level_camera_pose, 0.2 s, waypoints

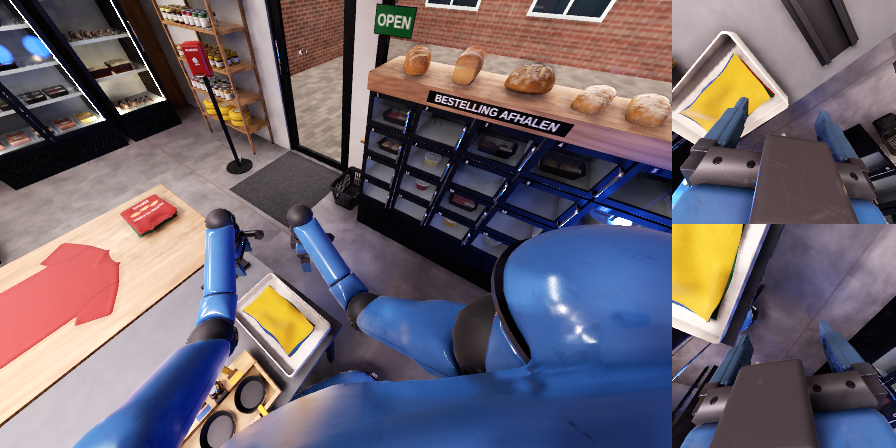R -106 717 440, 0 100 0, -6 0 100, 93. L -337 719 424, 0 100 0, -5 0 100, 93. Base. Camera 903, 0 77 64, 100 0 0
R473679360500600500494500600093 L416680356500600500495500600093 B500500500

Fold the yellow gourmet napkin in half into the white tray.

R473679365500600500489500599093 L414679358500600500489500599093
